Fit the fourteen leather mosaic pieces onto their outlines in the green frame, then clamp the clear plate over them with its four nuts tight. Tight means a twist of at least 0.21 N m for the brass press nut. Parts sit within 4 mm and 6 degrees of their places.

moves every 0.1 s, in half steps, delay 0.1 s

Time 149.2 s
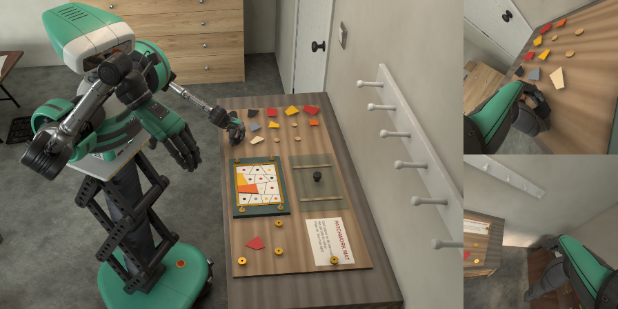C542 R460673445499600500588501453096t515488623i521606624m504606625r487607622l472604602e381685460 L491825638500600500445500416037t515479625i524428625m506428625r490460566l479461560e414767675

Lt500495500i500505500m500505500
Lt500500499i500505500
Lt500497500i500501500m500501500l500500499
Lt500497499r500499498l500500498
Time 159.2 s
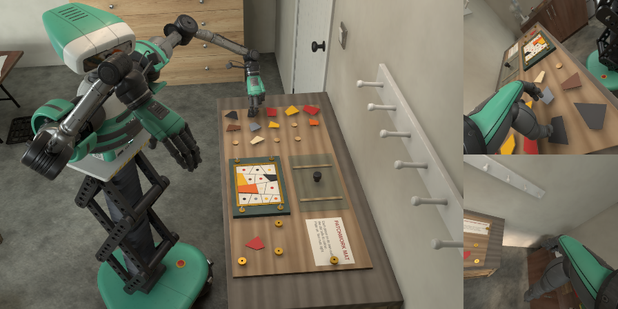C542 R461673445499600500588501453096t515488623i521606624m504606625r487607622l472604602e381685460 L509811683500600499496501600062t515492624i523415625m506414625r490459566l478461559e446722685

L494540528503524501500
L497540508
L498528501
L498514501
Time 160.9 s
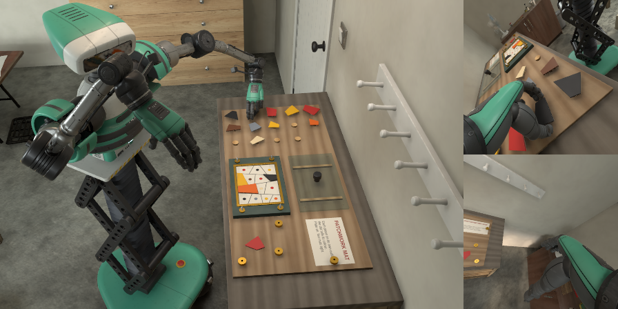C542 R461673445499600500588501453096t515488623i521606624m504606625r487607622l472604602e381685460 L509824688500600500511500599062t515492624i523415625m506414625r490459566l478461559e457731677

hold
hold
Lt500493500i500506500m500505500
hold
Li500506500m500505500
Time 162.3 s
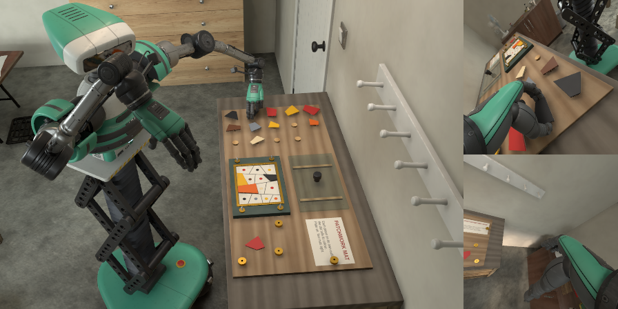C542 R461673445499600500588501453096t515488623i521606624m504606625r487607622l472604602e381685460 L509824688500600500511500599055t515488624i524418625m506418625r490459564l479461557e456731677

L500486500
L500470500
L500452500
L498442479500498500500
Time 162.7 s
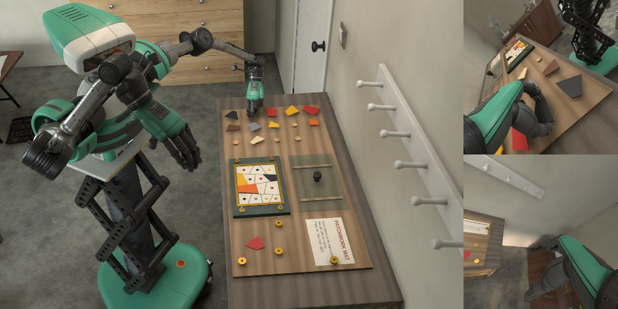C542 R461673445499600500588501453096t515488623i521606624m504606625r487607622l472604602e381685460 L509817688500600500510500599055t515488624i524418625m506418625r491460564l479461557e454727680

L495442444
L494456405500498500500
L492478378500496500500
L491494364
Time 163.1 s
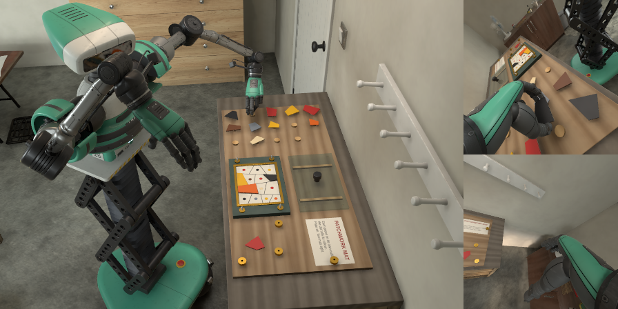C542 R460673445499600500588501453096t515488623i521606624m504606625r487607622l472604602e381685460 L507810668500600501508499600055t515488624i524418625m506418625r491460564l479461557e444718686

L489500360498496501500
L491500359498496501500
L490500362498496501500
L490500362498496501500
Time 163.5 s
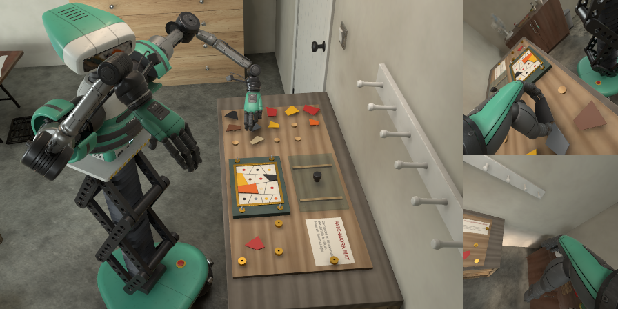C542 R461673445499600500588501453096t515488623i521606624m504606625r487607622l472604602e381685460 L505810639500600500505500600055t515488624i524418625m506418625r491460563l479461557e443716686

L490498362497494499500
L490498362
L490500362500496500500
L492500361500496500500
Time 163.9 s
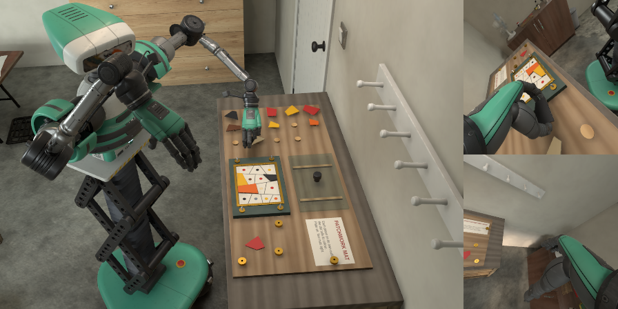C542 R460673445499600500588501453096t515488623i521606624m504606625r487607622l472604602e381685460 L502810610500600500502500600055t515488624i524418625m506418625r491460563l479461557e450720683

L492498363500494500500
L491498364
L491498364499496498500
L490500362499494498500
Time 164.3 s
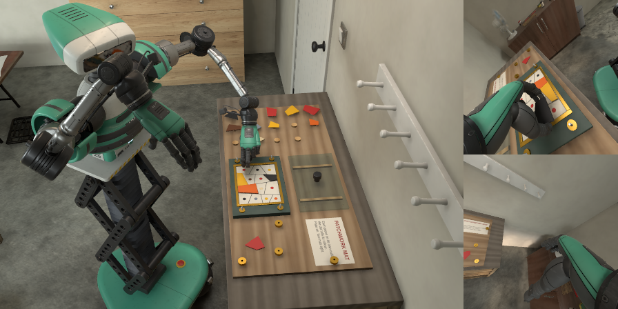C542 R461673445499600500588501453096t515488623i521606624m504606625r487607622l472604602e381685460 L500810582500600500500500600055t515488624i524418625m506418625r491460563l479461557e461729674

L492500363
L493502369498496501500e557536423
L494504382498496501500e550530422
L493514412499496498500e535524436
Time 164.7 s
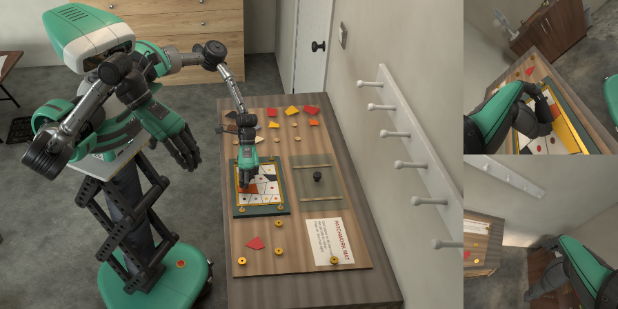C542 R461673445499600500588501453096t515488623i521606624m504606625r487607622l472604602e381685460 L498810558499600500497500600055t515488624i524418625m506418625r491460563l479461557e472737658

L496528452
L498532484
L499526498
L499514503
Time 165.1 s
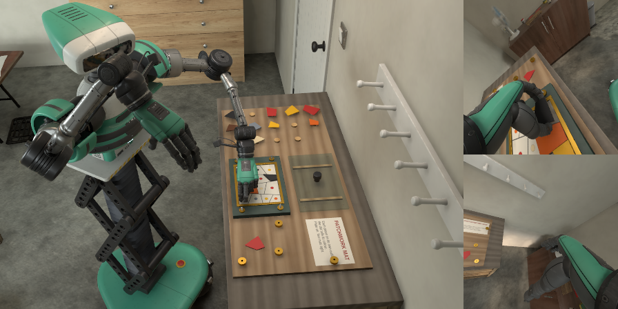C542 R461673445499600500588501453096t515488623i521606624m504606625r487607622l472604602e381685460 L498816552500600500496500600055t515488624i524418625m506418625r491460563l479461557e475741652

hold
hold
hold
L500500500
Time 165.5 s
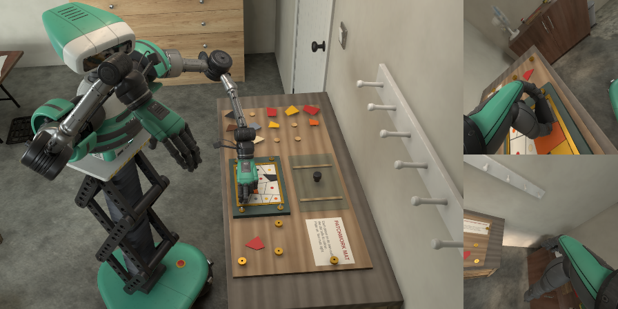C542 R461673445499600500588501453096t515488623i521606624m504606625r487607622l472604602e381685460 L498816552500600500496500600055t515488624i524418625m506418625r491460563l479461557e475741652

hold
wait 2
L501504497500498500500
L501508497500496500500
L501510497501496502500
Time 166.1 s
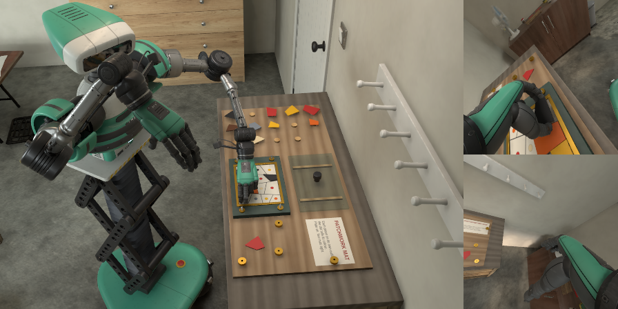C542 R461673445499600500588501453096t515488623i521606624m504606625r487607622l472604602e381685460 L498817552500600500495500600055t515488624i524418625m506418625r491460563l479461557e475741652

L500508500500496500500
L500504500
hold
hold
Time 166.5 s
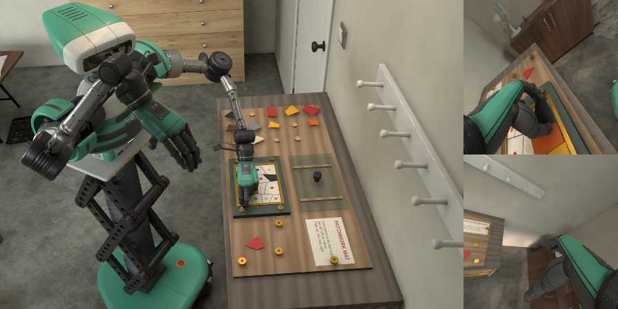C542 R461673445499600500588501453096t515488623i521606624m504606625r487607622l472604602e381685460 L498818551500600500493500600055t515488624i524418625m506418625r491460563l479461557e475742652

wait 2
Lt501499500i500501500
Lt500501500i500501500
Li500499500m500499500
Lt500502500i500498500m500498500
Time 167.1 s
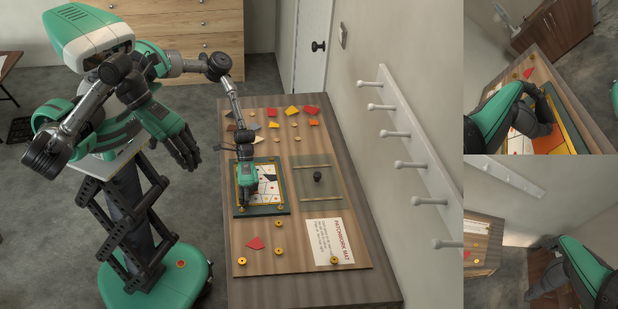C542 R461673445499600500588501453096t515488623i521606624m504606625r487607622l472604602e381685460 L498818551500600500493500600056t515489624i524418625m506418625r491460563l479461557e475742652

Li500497500m500497500
Lm500499500
Lt500501500m500499500r500500501l500500501
Lr500500502l500500502
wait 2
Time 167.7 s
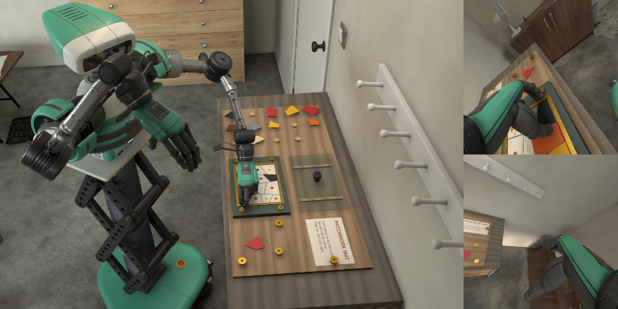C542 R461673445499600500588501453096t515488623i521606624m504606625r487607622l472604602e381685460 L498818551500600500493500600060t515491624i524416625m506416625r491460565l479461559e475742652

Le497508499
Le488526503
Le480540504
Le475546503
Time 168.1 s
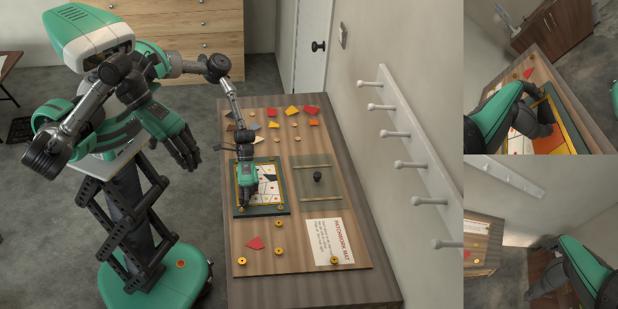C542 R461673445499600500588501453096t515488623i521606624m504606625r487607622l472604602e381685460 L498818551500600500493500600060t515491624i524416625m506415625r491459565l479461559e472746652

Le475546502
L500500500e473548498
Le471550497
Le469550493
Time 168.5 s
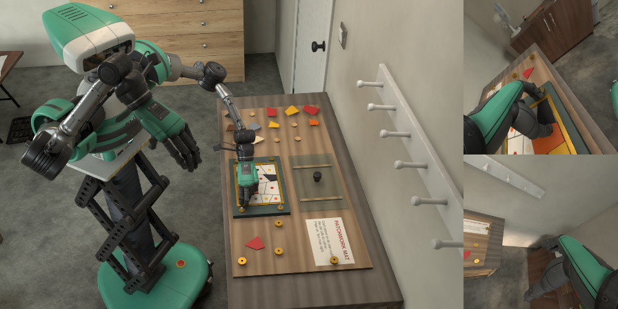C542 R461673445499600500588501453096t515488623i521606624m504606625r487607622l472604602e381685460 L498818551500600500493500600060t515491624i524416625m506415625r491459565l479461559e467756653

Le465552488
Le464554484
Le459556480
L499500498e457556474
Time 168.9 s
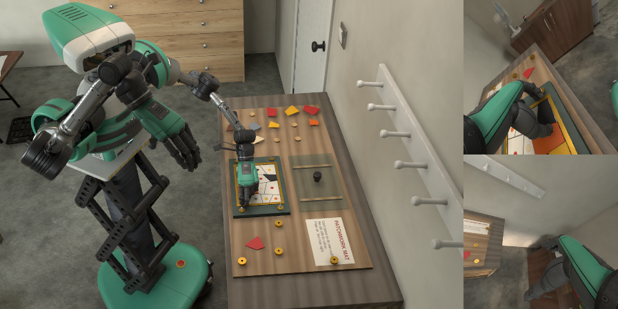C542 R461673445499600500588501453096t515488623i521606624m504606625r487607622l472604602e381685460 L498819552500600499493501600060t515491624i524416625m506415625r491459565l479461559e459767650

Le455554468
L500500500502500499500e465542473
Le483520485
hold
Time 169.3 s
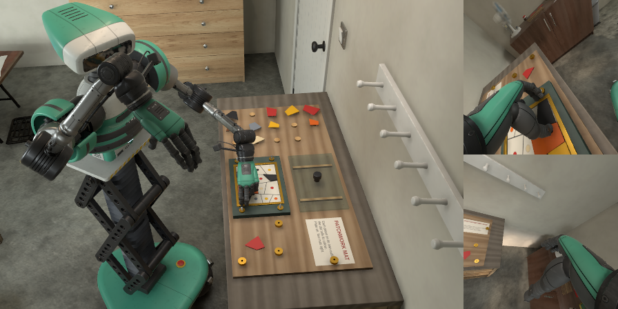C542 R460673445499600500588501453096t515488623i521606624m504606625r487607622l472604602e381685460 L498819551500600500493500600060t515491624i524416625m506415625r491459565l479461559e452775645

hold
hold
L500490500t500498500i500502500m500501500
L500480500t500492500i500508500m500507500
L500466506t500494500m500508500
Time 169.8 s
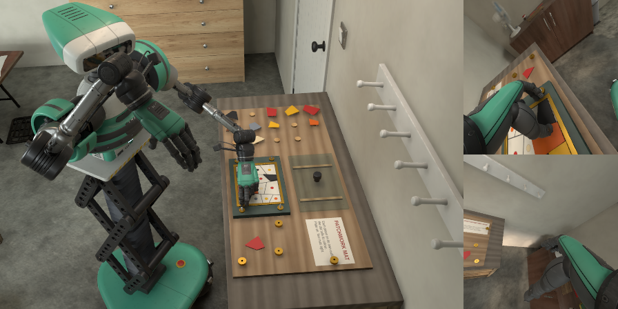C542 R461673445499600500588501453096t515488623i521606624m504606625r487607622l472604602e381685460 L498817551500600500493500600058t515490624i524417625m506416625r491459565l479461559e452775646

L502458516500498500500t500498500i500501500m500501500
L508464553500492500500t500499500i500501500m500501500
L513478592500486500500t500496500i500505500m500505500
L518490620500482500500i500505500m500505500
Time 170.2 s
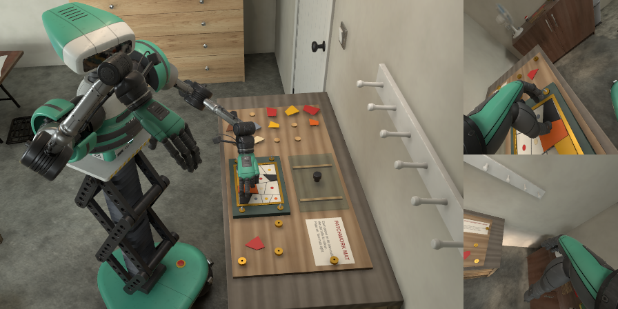C542 R461673445499600500588501453096t515488623i521606624m504606625r487607622l472604602e381685460 L500810562500600500488500599046t515484624i524423625m506423625r491459565l479461559e451770655

L519496628500480500500t500496500i500504500m500504500e457454591
L520500630501480502500i500501500m499500500e452450584
L520500630501480502500t500499500m500501500e451448576
L520500630501480502500t500499500i500501500e446450565
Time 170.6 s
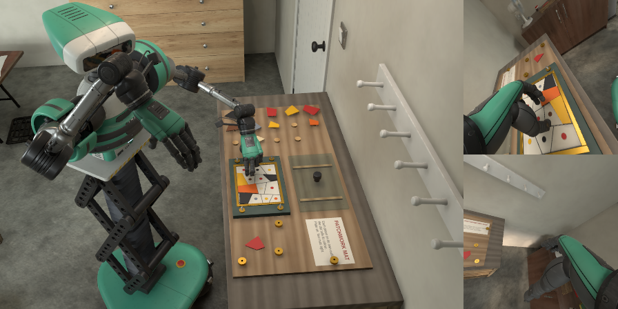C542 R460673446499600500588501453096t515488623i521606624m504606625r487607622l472604602e381685460 L504810585500600499475501597039t515480624i524427625m506426625r491459565l479461559e442760673

L519500628502480499500t500499500r500500499l500500499e442464549
L522498629502480499500i500500501r500500501l500500501e441480535
L520502630503478501500i500499500l500500501
L521502632501478502500
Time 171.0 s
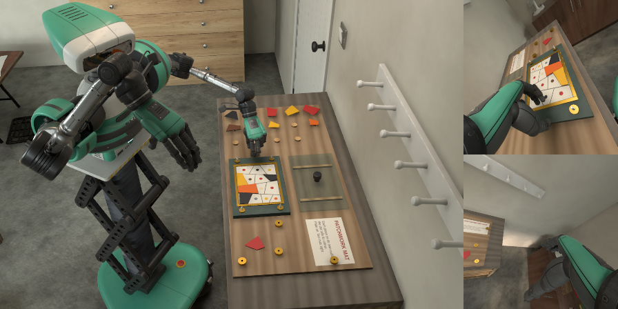C542 R460673445499600500588501453096t515488623i521606624m504606625r487607622l472604602e381685460 L509809615500600499459501591038t515480624i524427626m506427625r491460566l478461560e430755681

L521504627500480500500
L518516609502482499500
L513532585503486501500
L507540549
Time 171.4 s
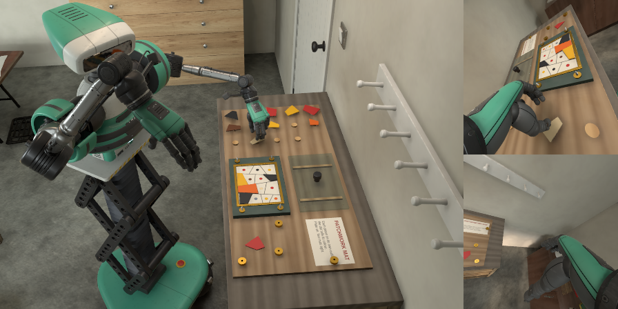C542 R460673445499600500588501453096t515488623i521606624m504606625r487607622l472604602e381685460 L513812638500600500448501585038t515480624i524426625m506427625r490459566l478461560e422757681

L503538518
L501528502
L499518498
L499508498
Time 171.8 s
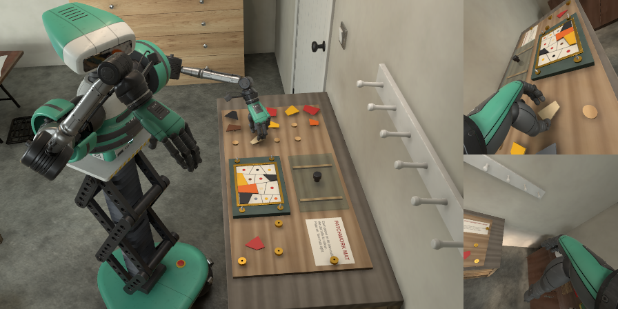C542 R461673445499600500588501453096t515488623i521606624m504606625r487607622l472604602e381685460 L513819640500600500447500585038t515480624i524426625m506427625r490459566l478461560e422758680

hold
hold
hold
hold
L501506502500496500500
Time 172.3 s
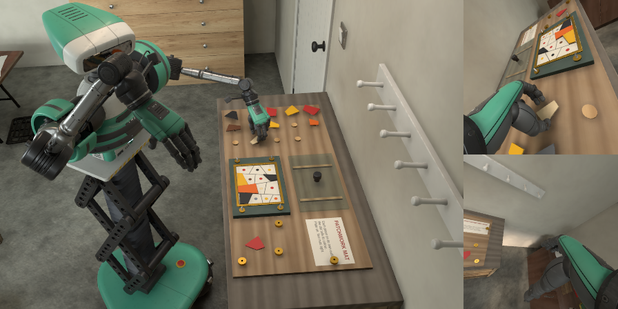C542 R461673445499600500588501453096t515488623i521606624m504606625r487607622l472604602e381685460 L513819640500600500447500585038t515480624i524426625m506427625r490459566l478461560e422758680

L501514502500494500500
L498520501
L498522501500498500500
L500518500
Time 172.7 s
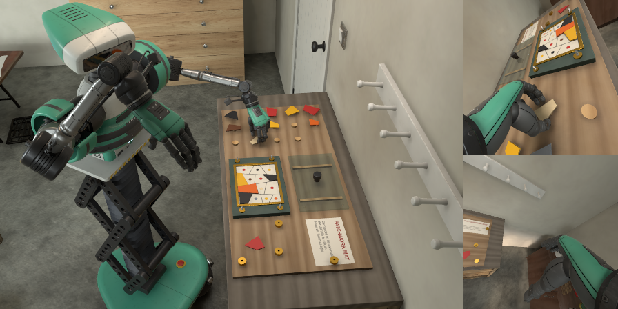C542 R460673445499600500588501453096t515488623i521606624m504606625r487607622l472604602e381685460 L513823640500600500445500583038t515480624i524426625m506427625r490459566l478461560e422760680

L500512500
hold
hold
L500500500
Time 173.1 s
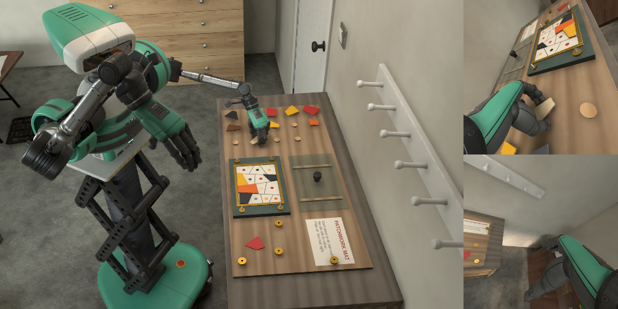C542 R460673445499600500588501453096t515488623i521606624m504606625r487607622l472604602e381685460 L513824640500600500445500583038t515480624i524427625m506427625r490459566l478461560e422760679

hold
Lt500497500i500502500m500502500
Lt500495500i500504500m500504500
Lt500495500i500504500m500504500
Lt500495500i500504500m500504500
Lt500501500i500504500m500502500
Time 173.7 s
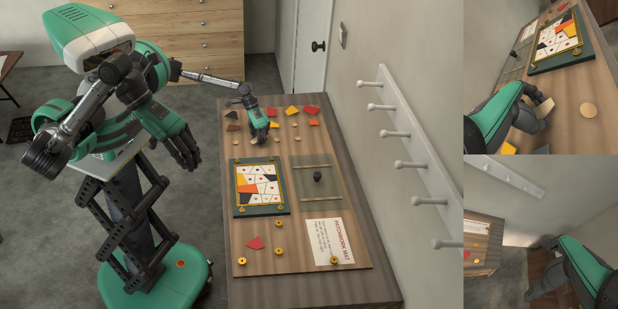C542 R461673445499600500588501453096t515488623i521606624m504606625r487607622l472604602e381685460 L513824640500600500445500583030t515475625i524431625m506430625r490459566l478461560e422760679

Lt500499500i500501500m500501500
Lt500497499i500499500r500500499l501500499
Lt500495499i500499500m500501500r500500498l501500498
Li500501500
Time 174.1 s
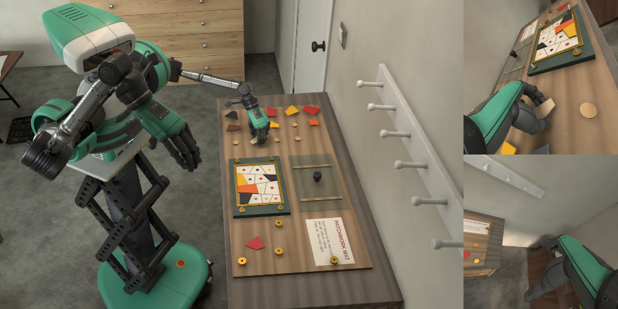C542 R461673445499600500588501453096t515488623i521606624m504606625r487607622l472604602e381685460 L513824640500600500445500583030t515475624i524430625m506430625r491459565l479461559e422760679

Lt500497500r499500498
Ll500500499
L500498500
L500492500
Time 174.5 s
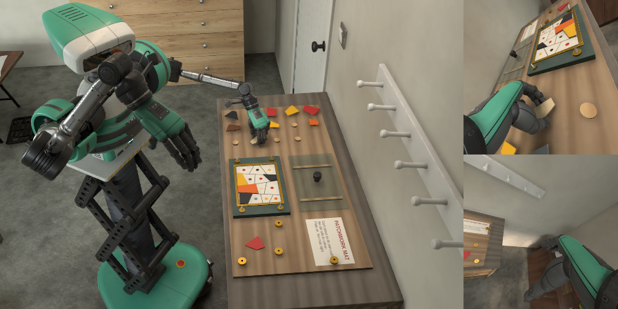C542 R461673445499600500588501453096t515488623i521606624m504606625r487607622l472604602e381685460 L513824640500600500445500583030t515475625i524431626m506430626r490460564l479461558e422760679

L500482500
L500464500e497484510
L500450494500498500500e496480512
L502442467500490500500e498482512
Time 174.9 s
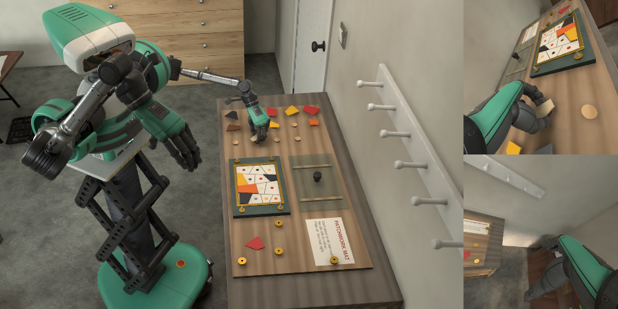C542 R461673445499600500588501453096t515488623i521606624m504606625r487607622l472604602e381685460 L513818640500600500444500583029t515475625i524431626m506430626r490460564l479461557e422758681

L503444432500480500500i500502499m500503499
L505464399500468500500
L505486377500462500500
L505498367500458500500e541528473
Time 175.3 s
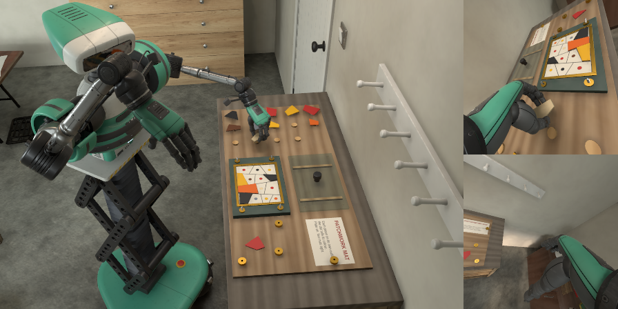C542 R460673445499600500588501453096t515488623i521606624m504606625r487607622l472604602e381685460 L513810618500600500427499568028t515475625i524432625m507431625r490460564l479461557e425757681

L505500367499458498500e546550454
L505500367499458498500e548568431
L505500369499458498500e548578410
L507496368499456498500
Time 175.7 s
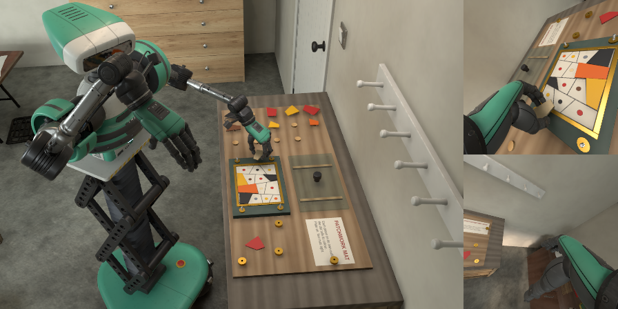C542 R461673445499600500588501453096t515488623i521606624m504606625r487607622l472604602e381685460 L514811594499600500412499547028t515475625i524432625m507431625r490460564l479461557e435770667

L505500369499458498500t501497499i500500501
L505504379499462498500
L505512399499468498500
L503522438499480498500
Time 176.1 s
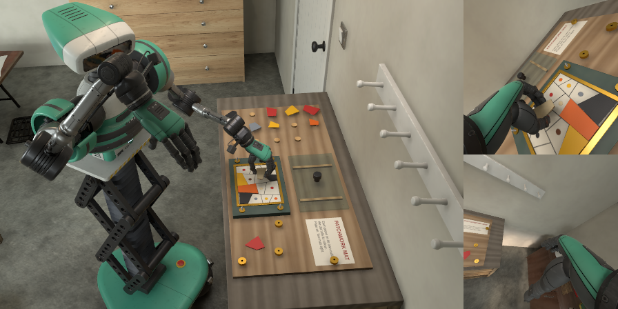C542 R461673445499600500588501453096t515488623i521606624m504606625r487607622l472604602e381685460 L515812567500600500402500520028t516475624i524431626m507431625r490460564l479461557e442782643

L500530474
L500526496500498500500
L499518503
hold
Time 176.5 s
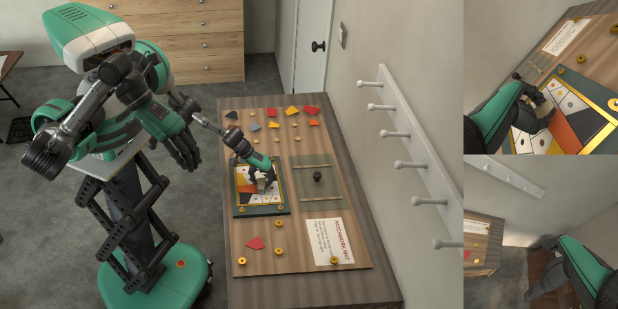C542 R460673445499600500588501453096t515488623i521606624m504606625r487607622l472604602e381685460 L515816565500600500402500518028t516475624i524431626m507431625r490460564l479461557e441783639

hold
L500500500
L500500500
hold
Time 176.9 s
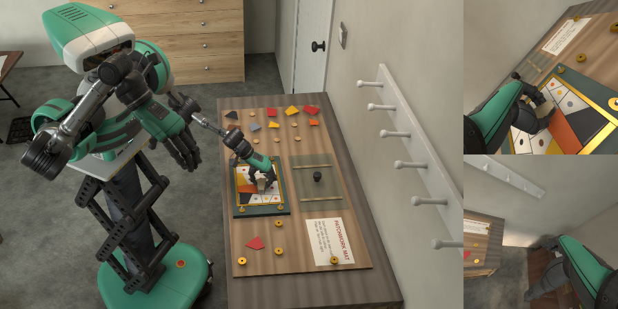C542 R461673445499600500588501453096t515488623i521606624m504606625r487607622l472604602e381685460 L515817565500600500402500518028t516475624i524431626m507431625r490460564l479461557e441783639

hold
L500502500499498498500t499497499i500501499
L499504498499496496500
L497506497500494494500
L497506499500494494500
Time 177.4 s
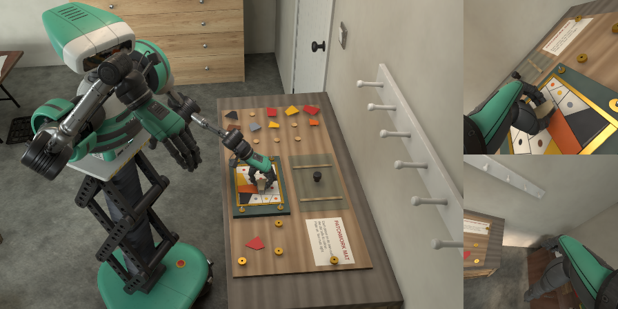C542 R461673445499600500588501453096t515488623i521606624m504606625r487607622l472604602e381685460 L515818565503600499401503515028t515475624i524432625m507431625r490460564l479461557e440784639

L497506499500496496500
L499504498499496496500
hold
hold
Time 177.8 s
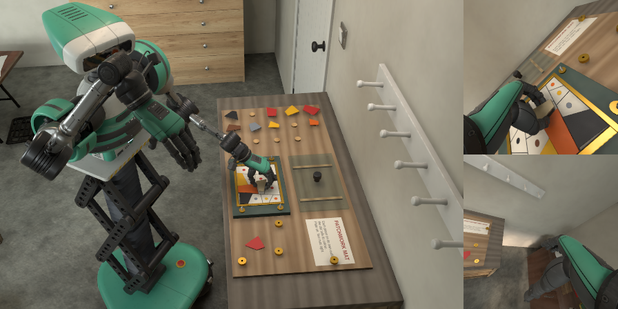C542 R461673445499600500588501453096t515488623i521606624m504606625r487607622l472604602e381685460 L515819565505600499401505512028t515475624i524432625m507431625r490460564l479461557e438785638

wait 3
Lt500499500m500501500
Lt499500500m500501500
Lt500501500i500499500m500499500
Lt500502500i500498500m500498500
